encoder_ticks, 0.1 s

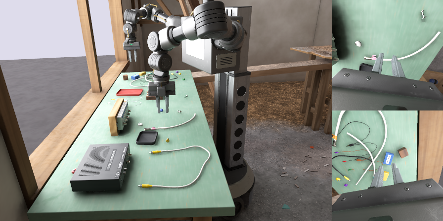R joints 142 69 -135 126 -84 16 -107, 374 -460 942, 0 0 -100, 93 -36 0, 24. L joints 115 46 -122 122 -69 7 51, 447 319 871, 0 0 -100, -93 38 0, 24. Torso joints 645. Base. Camera 775 1265 1294, -31 -87 -39, -93 36 -5
3661,2828,510,3485,1097,2232,825,24,3353,2567,659,3436,1260,2132,2624,24,645,0,0,2048

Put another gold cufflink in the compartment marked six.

3661,2828,510,3484,1097,2232,825,24,3358,2633,636,3363,1241,2138,2488,24,645,0,0,2048
